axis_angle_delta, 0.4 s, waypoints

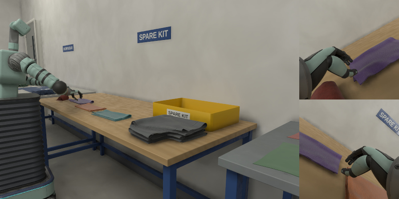R 478 -56 60, 48 25 -84, 87 -2 49, 21, tips 13 23 104, 18 56 105, 4 56 105. L 469 212 70, 38 -34 -86, -92 -11 -37, 24, tips 13 -21 104, 18 -58 105, 4 -57 105. Base. Camera -74 -1925 349, 56 81 -16, 82 -57 0

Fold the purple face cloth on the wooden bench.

right position: 0.9 -3.7 6.8; rotation: 0.15 0.92 0.37 16.0; gripper: 2.1; thumb: 0.0 0.0 0.0; index: 0.0 0.0 0.0
left position: 0.4 0.0 5.5; rotation: 0.42 0.28 -0.86 25.9; gripper: 2.4; thumb: 0.0 0.1 0.0; index: 0.0 -0.1 0.0; middle: 0.0 -0.1 0.0
base: 0.0 0.0 0.0
